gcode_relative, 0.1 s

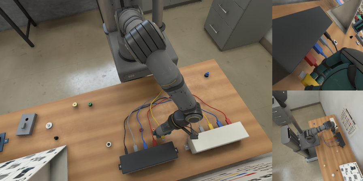R 446 22 52, -1 0 -100, 0 -100 0, 12, tips 13 26 105, 17 50 106, 3 50 105. Base. Camera 586 -76 769, -49 5 -87, 25 97 -8

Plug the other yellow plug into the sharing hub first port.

G91 G1 X0.0 Y0.0 Z0.0 A0.0 B0.0 C0.0 S0.0
